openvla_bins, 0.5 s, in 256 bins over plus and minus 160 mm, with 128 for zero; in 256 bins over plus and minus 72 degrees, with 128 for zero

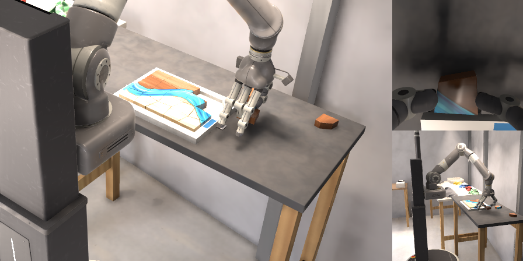R 155 -56 1575, -8 80 59, -58 44 -68, 43, tips 0 -35 158, 30 107 170, 0 31 160, -30 107 171. Base. Camera 926, 9 -80 -59

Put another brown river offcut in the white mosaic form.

90 107 130 134 73 87 48 128 128 128 128 124 131 128 128 128 128 122 131 128 128 128
